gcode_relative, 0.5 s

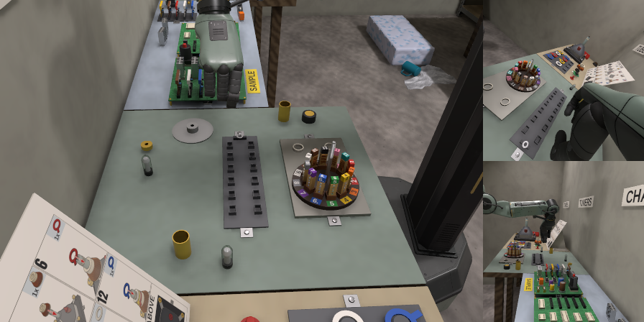R 562 294 143, 2 -3 -100, -25 97 -4, 21, tips 22 28 129, 23 84 130, 8 53 89, -14 48 80. Camera 454 967 572, 9 -74 -66, -99 -12 1

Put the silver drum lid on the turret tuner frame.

G91 G1 X86.7 Y-52.3 Z-20.2 A4.3 B1.7 C-8.1 S21.4
